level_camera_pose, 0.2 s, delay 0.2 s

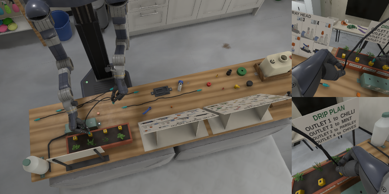R -328 1241 354, 69 67 -26, -43 9 -90, 0, tips 15 41 125, 16 55 127, 6 45 63, -10 43 56, -22 42 51. L -183 1214 535, -51 71 -49, -69 0 72, 0, tips 15 -38 125, 16 -53 126, 6 -45 63, -10 -43 56, -22 -42 51. Base. Camera 2206, 1 91 42, 100 -1 0
R418810339569567474457509410000t500500500i500500500m500500500r500500500l500500500 L454804384449571451431500572000t500500500i500500500m500500500r500500500l500500500 B500500500

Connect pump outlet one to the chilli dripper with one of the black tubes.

R418812338t502515494i503482494m500500499 Lt500487496i502512496m500500501
